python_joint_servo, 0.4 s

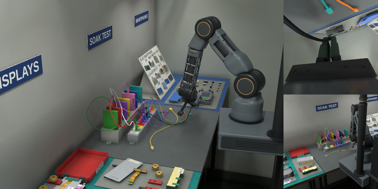R joints 23 37 133 -94 51 -2, 319 -264 76, -14 -78 -61, 95 -29 14, 6. Torso joints 576. Base. Camera 199 1641 802, 20 -92 -34, -98 -21 0
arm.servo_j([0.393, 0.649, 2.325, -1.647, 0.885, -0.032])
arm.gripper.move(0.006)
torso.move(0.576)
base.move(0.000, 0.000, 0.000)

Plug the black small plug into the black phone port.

arm.servo_j([0.336, 0.374, 2.171, -0.986, 0.769, -0.402])
arm.gripper.move(0.000)
